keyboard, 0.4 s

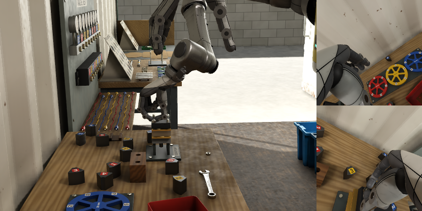R -21 375 1266, 0 100 -1, -96 1 27, 0, tips 18 38 122, 19 61 123, 7 47 75, -11 44 67. L 60 83 730, 0 100 0, 100 0 2, 104, tips 9 10 133, 25 -112 135, 6 -113 135, -11 -113 131. Base. Camera 1349, 0 25 97, 100 2 0

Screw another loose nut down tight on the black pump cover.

R> d1 r2 s1 e35 L> s1
